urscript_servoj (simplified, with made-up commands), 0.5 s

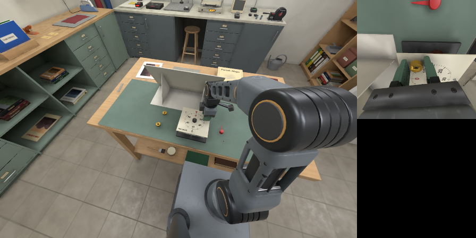R joints -20 12 118 0 50 99, 420 131 98, 0 -1 -100, -98 -20 0, 35. Torso joints 474. Camera 9 184 630, 55 14 -83, 25 -97 0
servoj([-0.3511, 0.2172, 2.0556, -0.0083, 0.8679, 1.7296])
rq_move(161)
set_torso([0.474])

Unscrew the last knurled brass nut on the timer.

servoj([-0.3491, 0.2183, 2.0538, -0.0077, 0.8677, 1.4617])
rq_move(199)
